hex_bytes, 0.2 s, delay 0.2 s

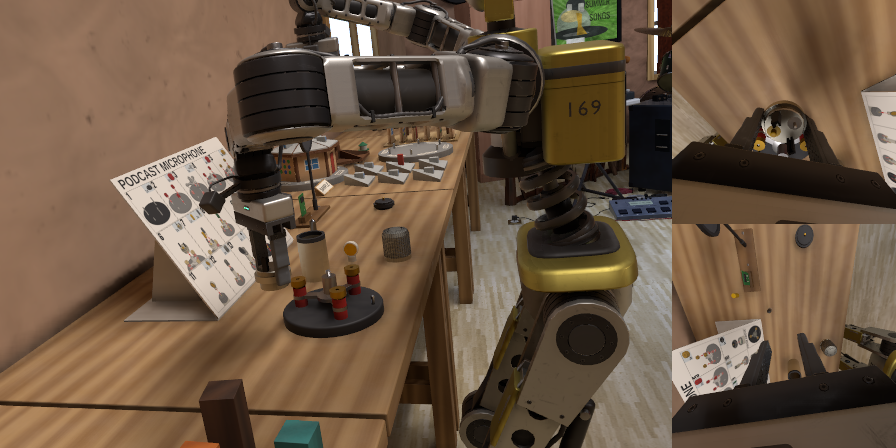R -51 109 1405, 0 100 6, 100 0 -9, 37. L -139 318 883, 0 100 0, -54 0 84, 55. Base. Camera 1256, -4 28 96, 99 13 0

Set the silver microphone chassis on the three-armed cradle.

800800800800800800A986108567967EA7E876B975800800800
